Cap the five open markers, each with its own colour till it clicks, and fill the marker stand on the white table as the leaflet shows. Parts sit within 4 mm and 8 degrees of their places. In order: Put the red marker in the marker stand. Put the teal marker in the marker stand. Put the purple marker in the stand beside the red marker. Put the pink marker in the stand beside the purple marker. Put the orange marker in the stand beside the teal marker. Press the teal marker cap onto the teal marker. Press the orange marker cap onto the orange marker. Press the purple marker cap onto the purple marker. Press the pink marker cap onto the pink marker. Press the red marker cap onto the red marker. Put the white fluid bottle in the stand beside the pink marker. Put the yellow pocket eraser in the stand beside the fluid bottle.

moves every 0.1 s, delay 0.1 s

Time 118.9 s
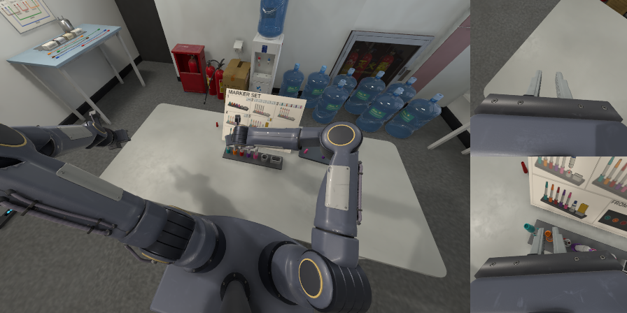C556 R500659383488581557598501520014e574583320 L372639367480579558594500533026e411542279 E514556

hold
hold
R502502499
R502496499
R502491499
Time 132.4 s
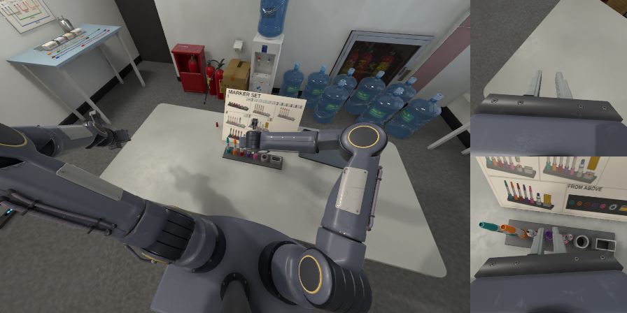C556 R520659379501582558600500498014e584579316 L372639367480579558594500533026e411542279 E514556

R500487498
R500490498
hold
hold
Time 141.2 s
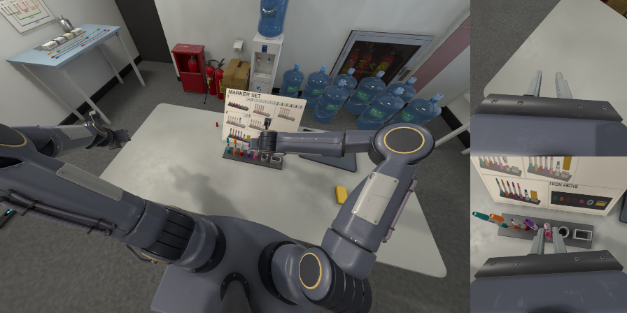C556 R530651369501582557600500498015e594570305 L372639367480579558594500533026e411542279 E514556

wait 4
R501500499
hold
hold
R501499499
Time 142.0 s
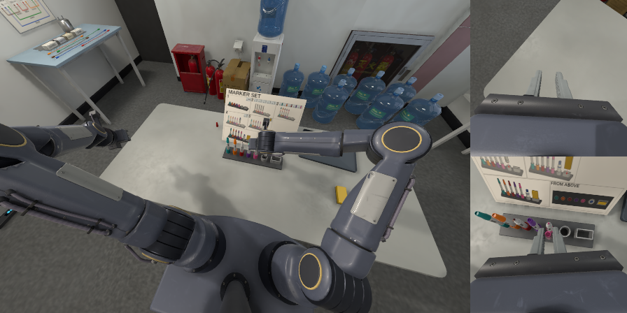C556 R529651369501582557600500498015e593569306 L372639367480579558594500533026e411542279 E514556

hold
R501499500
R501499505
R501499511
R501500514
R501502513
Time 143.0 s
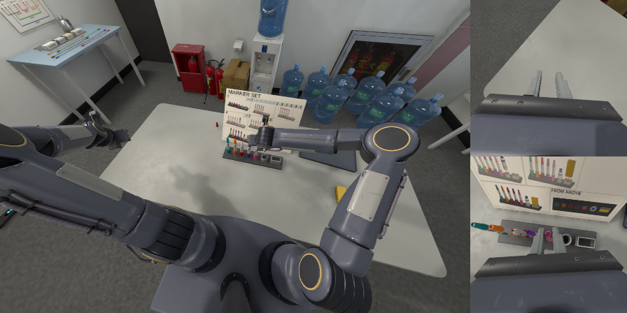C556 R530653376501582557600500498015e592572309 L372639367480579558594500533026e411542279 E514556

R501512499
R501511499
R500507498
hold
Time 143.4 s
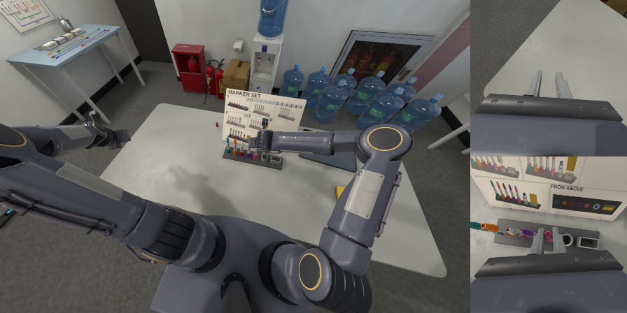C556 R530658376501582557600500498015e592575310 L372639367480579558594500533026e411542279 E514556

R500499499
hold
R501499499
R501502499
R501505499
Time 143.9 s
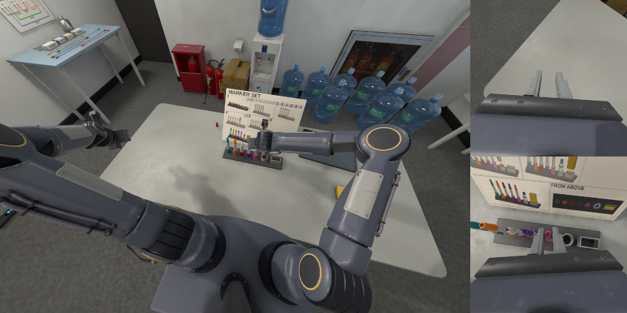C556 R530658376501582557600500498015e591575310 L372639367480579558594500533026e411542279 E514556

R501507499
R501509498
hold
hold
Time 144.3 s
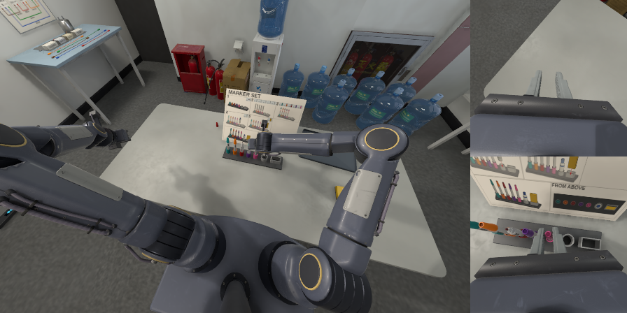C556 R529659377501581558600500499015e591576311 L372639367480579558594500533026e411542279 E514556

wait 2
R502502498
R502496498
R502491499
R501487499
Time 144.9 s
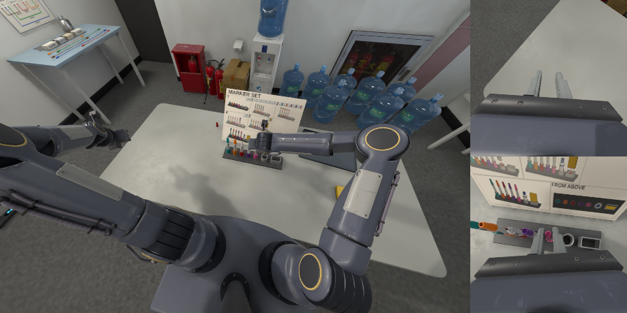C556 R529659376501582557600500499015e591576311 L372639367480579558594500533026e411542279 E514556

R501491498
hold
R501499499
hold
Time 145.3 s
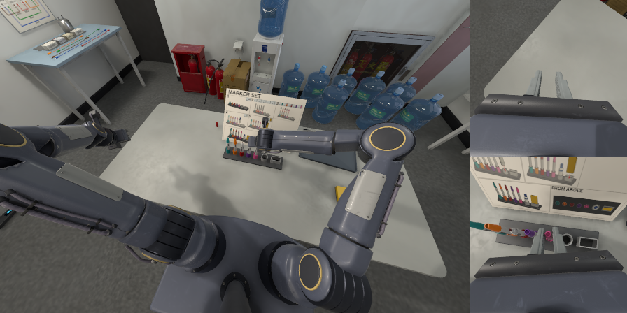C556 R530656376501582557600500498015e592574309 L372639367480579558594500533026e411542279 E514556

hold
R501504499
R501508499e501508504
R501508499
R501506499500500500511
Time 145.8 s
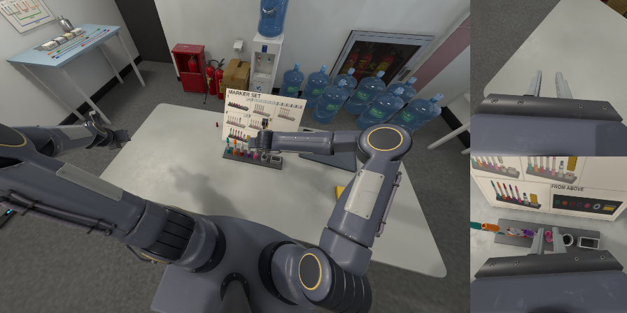C556 R530658376501582557600500498015e592575310 L372639367480579558594500533026e411542279 E514556

hold
hold
hold
hold
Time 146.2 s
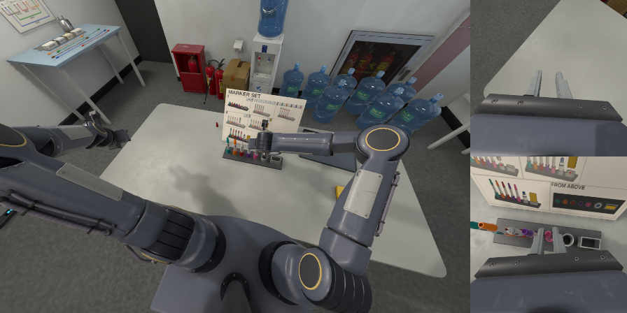C556 R530659376501582557600500498022e592576311 L372639367480579558594500533026e411542279 E514556

hold
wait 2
R501489494 L510502506500502500509
R503478487500501500500 L520506513501505500500
R514473479500503500500 L531510521501508500500e502504519
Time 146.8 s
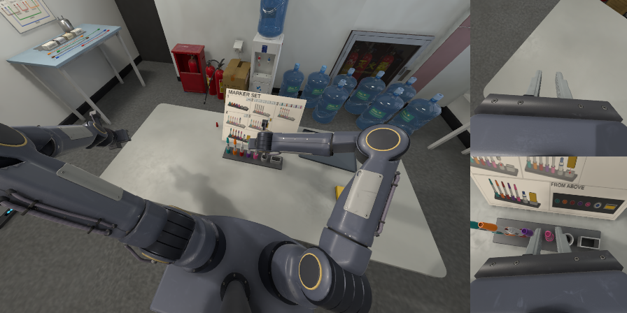C556 R530658376501582557600500498026e592575310 L374639368481579558595500532026e410542279 E514556

R527476473500505500500 L538512526501509500500e505505526
R538484470501506500500 L543513530501510500500e505506529
R544491468501507500500 L543514530501510500500
R547495468500508500500 L543514530502510500500
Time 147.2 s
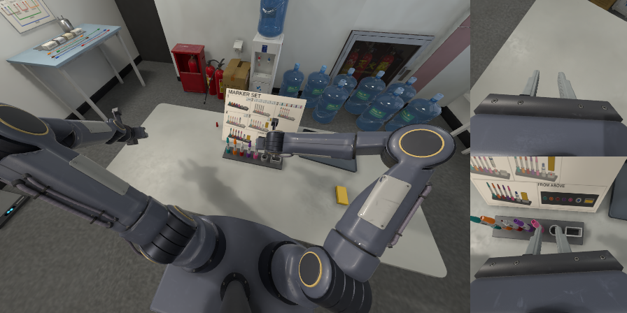C556 R539648366504582558600500492026e599565299 L388645379488578561598499520035e411544289 E514556

R548495467500509499500e521483460 L544514531502510500500
R548495467501509499500e519483457 L544514531501510500500
R548495467501508500500e515481454 L544514531501511500500
R548494468500508500500e510479452 L543513531502511500500
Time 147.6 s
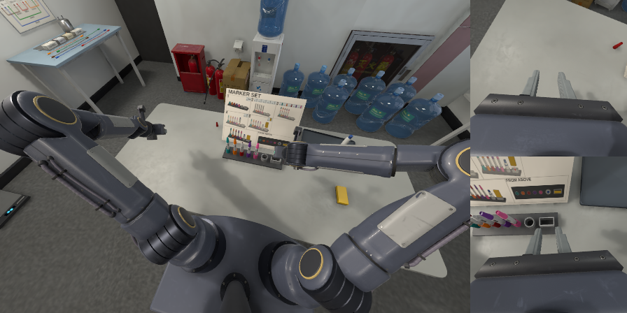C556 R559646353512581558598500480026e608557282 L406651393497577563600499505035e413549301 E514556

R546495469500508500500 L542513530502510500500
R547495468501508499500 L544514530502510500500
R547494468501508499500 L544514530501510500500
R547494468500508500500 L542514530501510500500
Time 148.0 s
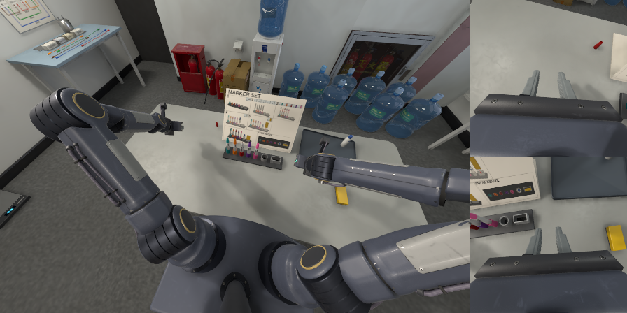C556 R579644340518580557595500469026e610548261 L424657406507576565599499490035e416556314 E514556

R547495467500508500500 L543514530502511500500
R547495467501508499500 L542514530502511500500
R547495467501508499500 L543514530501510500500
R547494468500508500500 L543514530501510500500
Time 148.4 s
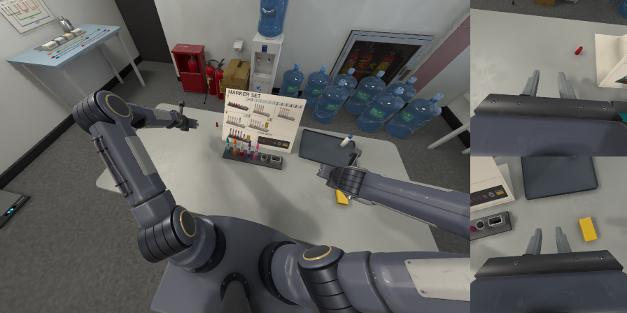C556 R599642327525580555591500459026e600538243 L442664420517575564597499475035e421566326 E514556

R547494468500509500500 L543514530502510500500
R545494469501508499500 L541513529502510500500
R543495469501508499500 L540513527502510499500
R534497476500506500500 L530510520501507500500
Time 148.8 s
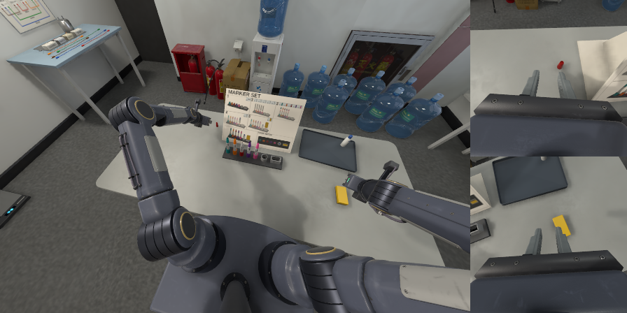C556 R618640314532579552585500448026e587532236 L460670433527574562592500460035e428578337 E514556

R525497482500504500500 L522507515501505500500
R513498490500502500500 L511501507501503500500
hold
hold
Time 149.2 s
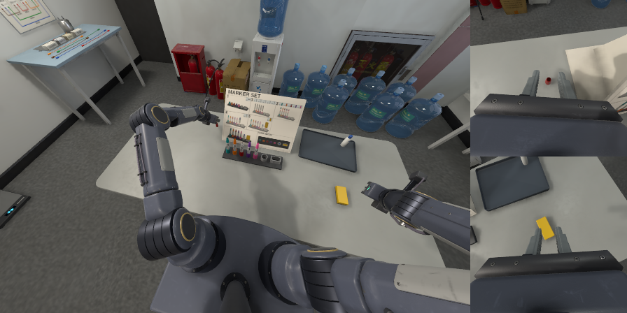C556 R629639306535579551582500443026e583531235 L469674440532573560588500453035e433586342 E514556

hold
L500499500
hold
L500503500
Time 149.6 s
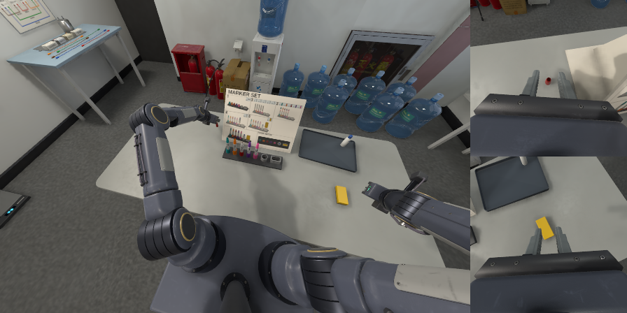C556 R629639307535579550582500443026e583531235 L469674440532573560588500453035e433586342 E514556

L500510499
L501516499
L501519500
L501519500
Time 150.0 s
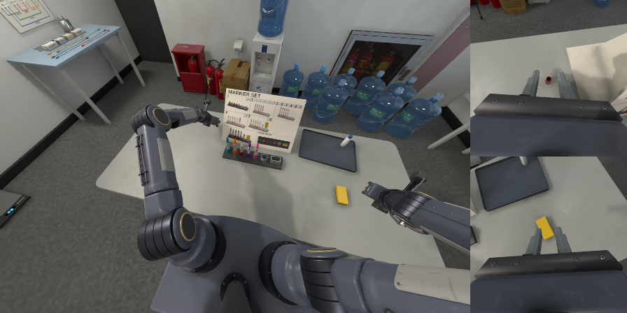C556 R629639307535579550582500443026e583531235 L470677440532573560588500453035e433589343 E514556

L501516500
L501511499
L500504500
hold
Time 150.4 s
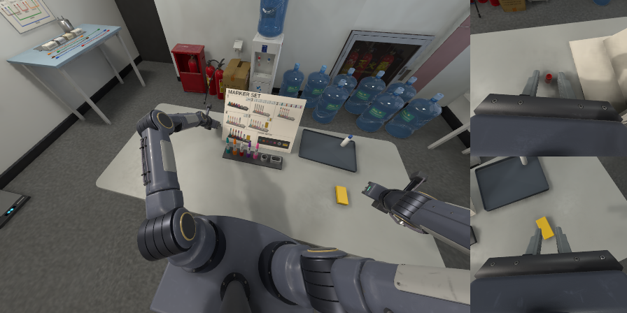C556 R629639307535579550582500443026e583531235 L470685440532573560588500453035e433595344 E514556

L500499499
L500499499500500500465
L500499499
hold
